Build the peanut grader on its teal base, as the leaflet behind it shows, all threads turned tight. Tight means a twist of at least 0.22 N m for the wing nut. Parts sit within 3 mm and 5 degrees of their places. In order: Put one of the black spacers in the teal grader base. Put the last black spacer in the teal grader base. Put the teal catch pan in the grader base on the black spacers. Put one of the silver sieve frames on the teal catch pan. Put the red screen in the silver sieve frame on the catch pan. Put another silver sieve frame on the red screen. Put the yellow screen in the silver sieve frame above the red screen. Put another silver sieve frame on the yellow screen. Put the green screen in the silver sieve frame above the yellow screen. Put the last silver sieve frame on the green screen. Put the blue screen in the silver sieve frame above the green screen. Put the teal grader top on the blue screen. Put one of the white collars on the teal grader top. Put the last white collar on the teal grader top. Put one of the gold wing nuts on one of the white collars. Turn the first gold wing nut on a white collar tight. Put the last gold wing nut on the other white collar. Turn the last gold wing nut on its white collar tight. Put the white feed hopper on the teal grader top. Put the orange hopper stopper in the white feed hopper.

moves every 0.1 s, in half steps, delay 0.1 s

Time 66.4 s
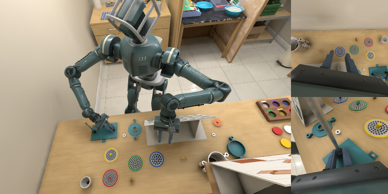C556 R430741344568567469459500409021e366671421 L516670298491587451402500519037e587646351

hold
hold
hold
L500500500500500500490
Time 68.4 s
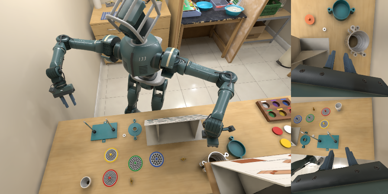C556 R375680362517585450405500468036e356639463 L584701305523597498491500400027e605650373

R455446513506514500500 L580548509496424511500
R475466508503508500500 L580550507495426512500
R486482505 L585556505494424511500
R496492501 L585562505492424509500
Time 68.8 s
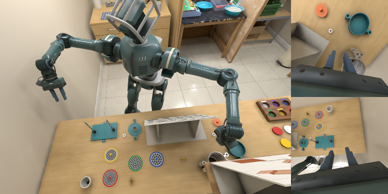C556 R367670365512586451403500477036e356637465 L602712307511599506548500412027e607650377

L585568505491428508500
L579570505490436506500
L566570503491446505500
L547564502494460502500
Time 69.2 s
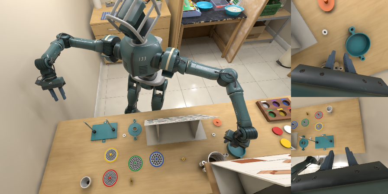C556 R367669365512586451403500477036e356636465 L620727308501600503586500448027e608651378

L528552499494474500500
L513536499496484498500
L504520502
L500506500500498500500
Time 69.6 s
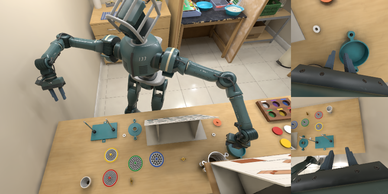C556 R367670365512586451403500477036e356636465 L626737308501600500594500465027e606653375

hold
hold
L500500500
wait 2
L500502500
L502508499
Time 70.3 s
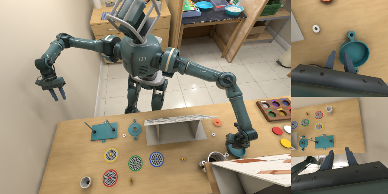C556 R367670365512586451403500477036e356636465 L626738308500600500594500465027e606653374

L502516499
L502526499
L500530497498500501500
L499522498
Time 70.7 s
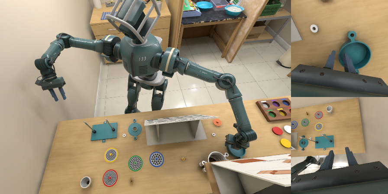C556 R367670365512586451403500477036e356636465 L626741308500600500594500466027e605655372

L500514500
L500506500
hold
hold
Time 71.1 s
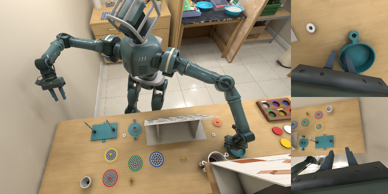C556 R367670365512586451403500477036e356636465 L626745308500600500594500465027e604656371

L500500500500500500474
hold
hold
hold
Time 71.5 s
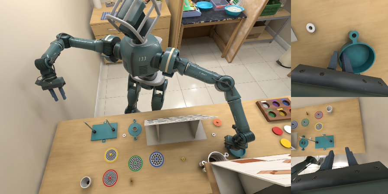C556 R367670365512586451403500477036e356636465 L626745308500600500594500465011e604656371

hold
hold
hold
hold
L500480500500504500500
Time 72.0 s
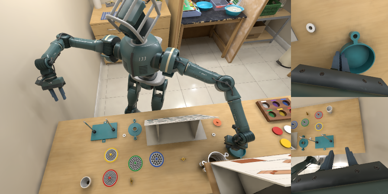C556 R367670365512586451403500477036e356636465 L626745308500600500594500466004e604656371

L500456500500510500500
L500428500500520500500
L500404500500532500500
L500388500500544500500
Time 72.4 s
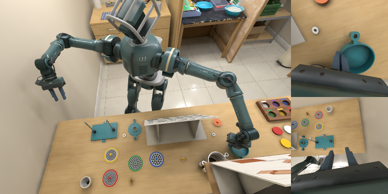C556 R367670365512586451403500477036e356636465 L626733308500600500589500455004e606653375

L497382500500552500500
L483382502501558502500
L464386505501562502500
L441400509500566500500
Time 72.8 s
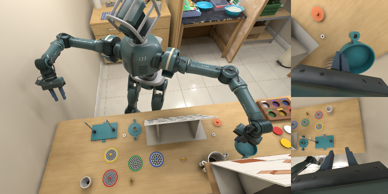C556 R367670365512586451403500477036e356636465 L623707308500600500563500422004e609648381

L424412514498570501500
L410422515500572503500
L404432518501574502500
L400442516501576502500e499508490
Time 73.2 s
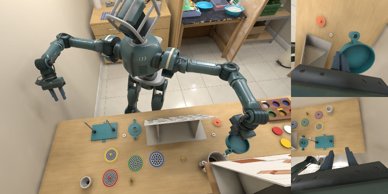C556 R367670365512586451403500477036e356636465 L606688312500600500514500401004e610646385

L397448516500576503500
L396454515500576503500
L394460516501578502500
L393462517501578502500
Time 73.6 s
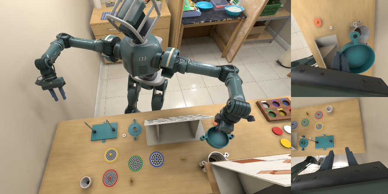C556 R367670365512586451403500477036e356636465 L584677316500600500456500410003e609648382

L403466516500572503500
L431478513500552503500
R500500500 L458490507501530502500
L473494503501518502500
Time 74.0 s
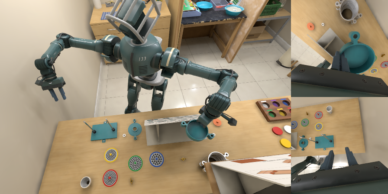C556 R367670365512586451403500477036e356636465 L566671319501600500420501440003e606648374

L476492503500518503500
L474490504498518501500
L474492504500518500500
L474492504500518500500
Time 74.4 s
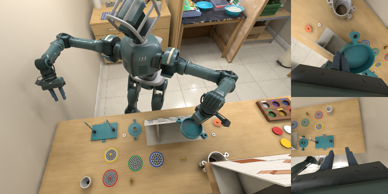C556 R367670365512586451403500477036e356636465 L560669320500600499413500451003e604648371

L474492504500520500500
L451488508501536502500e484482479
L418480513500560503500e471470464
L398476518498574501500e459470451
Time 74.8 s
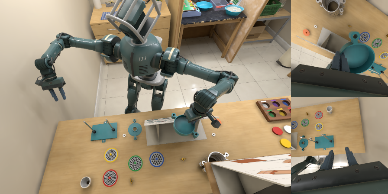C556 R367669365511586451403500477036e356636465 L551667321500600500403500474003e602645367

L394476519500576500500e451474444
L394480519501576502500e441470442
L392484520501576502500e436470445
L388486521500578503500e430462450
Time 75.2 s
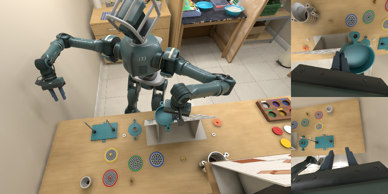C556 R367670365512586451403500477036e356636465 L528662325501600500405501532003e591638356

L384488519501578502500e426454456
L385492518501574502500e419450462
L384496519501574502500e413460465
L381502522500574503500
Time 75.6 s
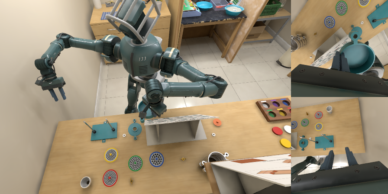C556 R367670365511586451403500477036e356636465 L502660330501600500440501580003e574629345

L382508521501570502500
L381516519501566502500
L384524519501562502500
L391538519501558502500
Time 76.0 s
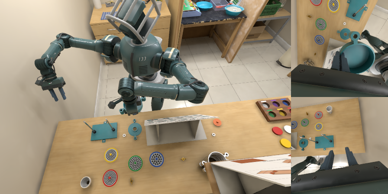C556 R367670365511586451403500477036e356636465 L475663335501600500489501599003e551625338

L403550516501552502500e413518492
L426560512501542502500e432520496
L451562508501532502500e458530494
L477552504501522502500e482528495
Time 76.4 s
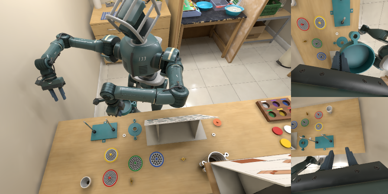C556 R366670365512586451403500477036e356636465 L456675338501600500526500597004e531629336

L493536501501514502500
L499520498
hold
L500500500500500500500
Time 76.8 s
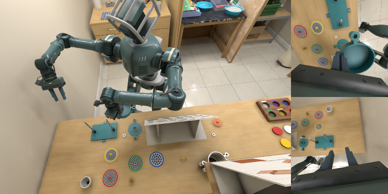C556 R367670365512586451403500477036e356636465 L454682339500600500535500594003e529634335

hold
hold
B502497500
L500498500502500499500 B506489499
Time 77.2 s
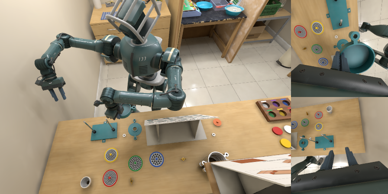C556 R367670365512586451403500477036e356636465 L454682339499600500535500594003e529634335

B510481498
B512477497
L499500501 B511479497
B508485498
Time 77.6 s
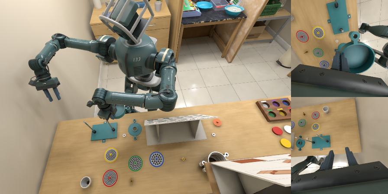C556 R356670365511586451402500478036e349636465 L443682338500600500535500594003e520634334

B504494499
hold
hold
hold
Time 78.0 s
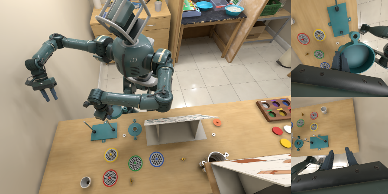C556 R353670365511586451402500478036e344636465 L441682338500600500536500593003e515634333

hold
hold
hold
L483502502
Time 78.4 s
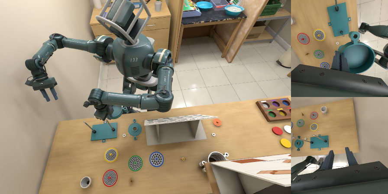C556 R354670365511586451402500478036e344636465 L441682338500600500536500593003e515634333

L457506503
L426512507
L402516507
L402518507
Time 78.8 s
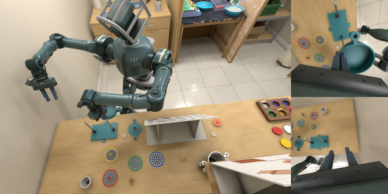C556 R354670365511586451402500478036e344636465 L429684339500600501536499593004e506635335

L416516508
L439510507
L463504504
L483500502
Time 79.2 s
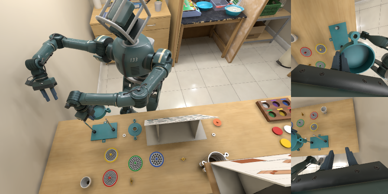C556 R353670365511586451402500478036e344636465 L412687340500600500536499593003e488637342

hold
hold
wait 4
L493506477500496500500
L487516455500494500500
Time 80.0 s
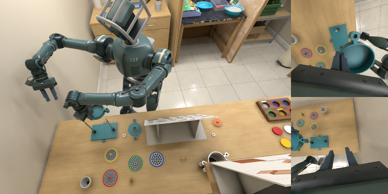C556 R354670365511586451402500478036e344636465 L411687340500600500536500593003e486637343

L484522452501494501500
L485522460501494501500
L491518475500496500500
L498514491
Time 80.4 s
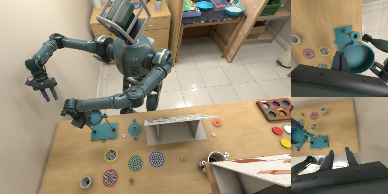C556 R354670365511586451402500478036e344636465 L408691331499600501531500595004e482640345

L500512500
L500512500
L500508500
hold
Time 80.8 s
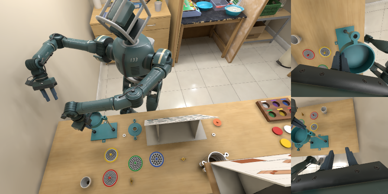C556 R354670365511586451402500478036e344636465 L408695330500600500531500595003e481642345

hold
L501510501
L500526500
L500550500
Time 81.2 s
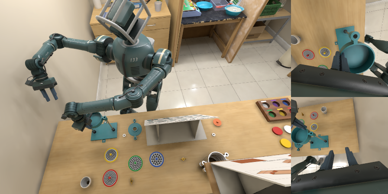C556 R354670365511586451402500478036e344636465 L408696330500600500531500595003e481643345

L499568501
L499576501
L499578501
L499578501
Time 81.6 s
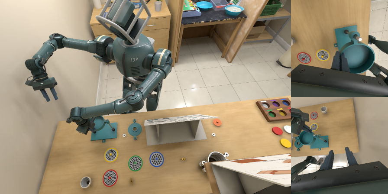C556 R354670365511586451402500478036e344636465 L408710330500600500531500595004e481650344

L499578501
L499572501
L496562501
L497552503
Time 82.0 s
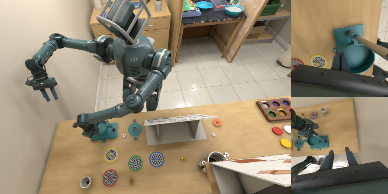C556 R354670365511586451402500478036e344636465 L408727329500600500531500595004e480659346

L496540501
L496528501
L496516501
hold
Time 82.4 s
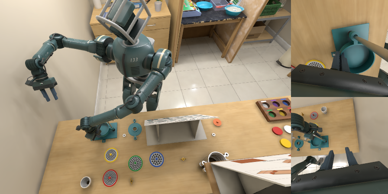C556 R354670365511586451402500478036e344636465 L408737329500600500531500595004e478664348

hold
hold
L500500500500500500500
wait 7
L500500500500500500517
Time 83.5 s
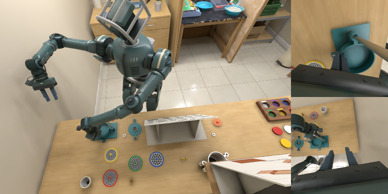C556 R354670365511586451402500478036e344636465 L408737329500600500531500595003e478665348

L499500501
hold
L499500501499498501500
hold
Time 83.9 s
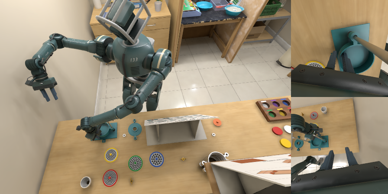C556 R354670365511586451402500478036e344636465 L407737330500600500531500595020e478665348

L500500497500500500500
L501496499
L503482500
L512464495500500500506
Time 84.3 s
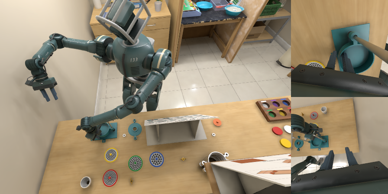C556 R353670365511586451402500478036e344636465 L408737330500600500531500595020e478664348

L536446481500496500500
L566436465500494500500
L586440458500492500500
L597450456501490499500
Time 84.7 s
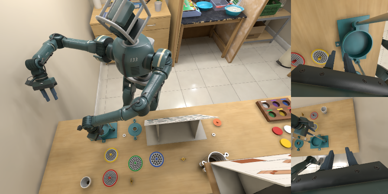C556 R354670365511586451402500478036e344636465 L418724324499600499528501596026e488658341

L602458455501488499500
L605464452501488499500
L607470452501488499500
L609472454500488500500
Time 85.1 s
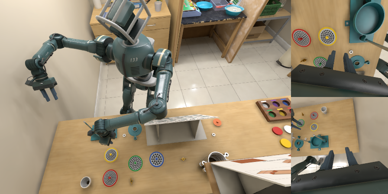C556 R354670365511586451402500478036e344636465 L441715314499600500519500598026e510651332

L610476455500488500500
L609478456501486499500
L607480458501486499500
L610482458500486500500
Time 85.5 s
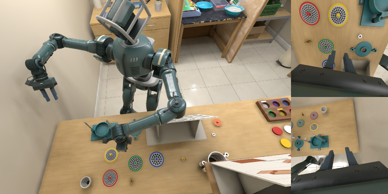C556 R354670365511586451402500478036e344636465 L465710304499600500509500600026e532648332

L613486461500488500500
L614488462501488499500e578492524
L614490465501488499500e574492528
L615492467500488500500e571496531
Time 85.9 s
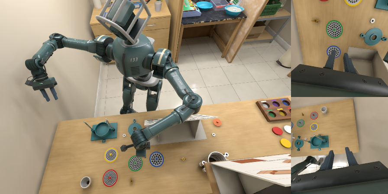C556 R354669365511586451402500478036e344636465 L490707295499600500499500600026e551647336

L618496472500490500500
L620498478500492497500
L618506488500494497500
L616512498500496500500
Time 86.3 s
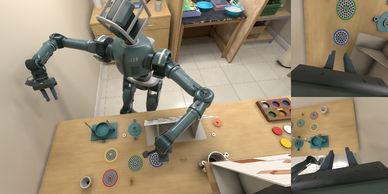C556 R354670365511586451402500478036e344636465 L516706290500600500492500600026e566647343

L620516505
L616516509
L615516512
L615518512
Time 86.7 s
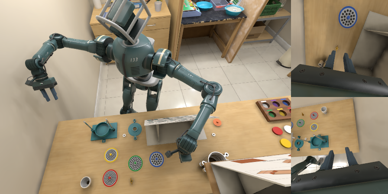C556 R354670365511586451402500478036e344636465 L542710291499600500491500600026e580649354

L617518511
L618518509500500500500
L611518510
L603516510
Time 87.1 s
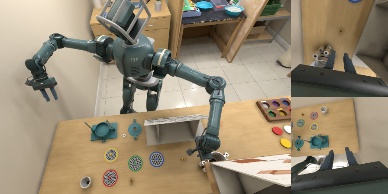C556 R354670365511586451402500478036e344636465 L569714294499600500491500600026e588651364

L583512509
L565510506
L555508504500500500500
L549508504
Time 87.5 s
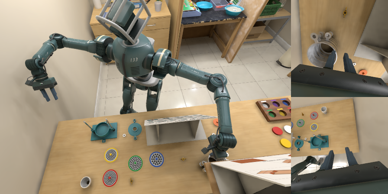C556 R354670365511586451402500478036e344636465 L586716295500600500491500600026e591651369

L530504503
hold
hold
hold
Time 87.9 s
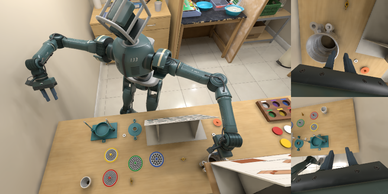C556 R354670365511586451402500478036e344636465 L591717296500600500491500600026e592651370

hold
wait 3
L500502500
L503508497
L504516496
